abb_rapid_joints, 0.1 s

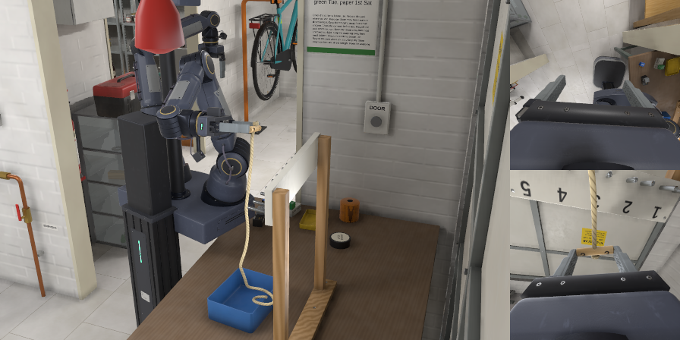R joints 56 -33 -91 93 78 79 61, -222 -522 578, 35 -94 3, 91 33 -24, 69. L joints -10 11 4 71 -21 103 10, 423 250 492, 0 0 -100, 0 -100 0, 110. Torso joints 580. Base. Camera -1201 -1380 1012, 70 60 -39, 65 -76 -2
T_ROB_R: MoveAbsJ [56.1,-33.4,-91.2,93.2,78.1,79.3,61.0], vmax, fine, tool0;
T_ROB_R: g_MoveTo 69.1;
T_ROB_L: MoveAbsJ [-9.8,11.0,4.3,70.6,-20.6,102.7,10.3], vmax, fine, tool0;
T_ROB_L: g_MoveTo 110.0;
Set_torso [579.9];
Set_base [0.0,0.0,0.0];

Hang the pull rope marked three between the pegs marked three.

T_ROB_R: MoveAbsJ [51.6,-33.8,-94.7,97.3,78.1,76.1,61.4], vmax, fine, tool0;
T_ROB_R: g_MoveTo 58.0;
T_ROB_L: MoveAbsJ [-9.8,10.9,4.3,70.8,-20.7,102.5,10.3], vmax, fine, tool0;
Set_torso [580.8];
Set_base [0.1,0.0,0.0];
